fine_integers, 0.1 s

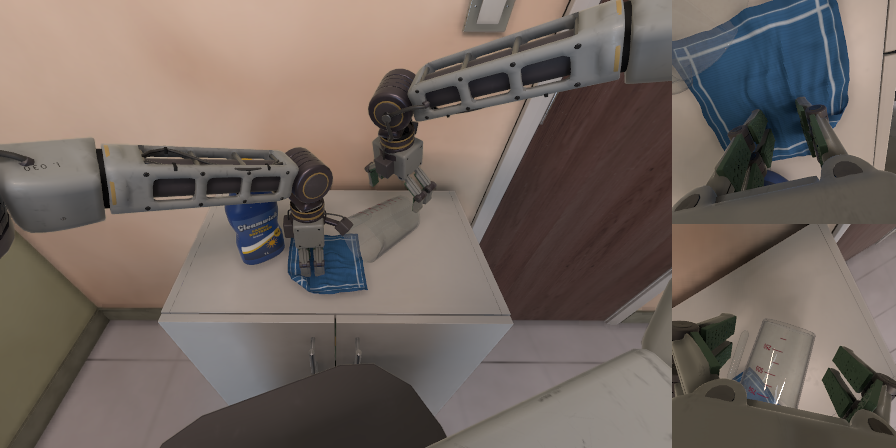R 559 -344 125, 11 -25 -96, -92 -38 -1, 112. L 517 -121 19, 0 0 -100, -97 26 0, 39. Camera 103 -30 542, 68 -24 -70, -33 -94 0
55925,-34373,12463,24706,-16545,3458,11195,51677,-12070,1945,-19094,24946,-25,3851

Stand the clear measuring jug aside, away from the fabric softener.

55502,-34166,10782,24634,-16639,3423,11197,51662,-12046,1694,-19068,24963,-18,3846
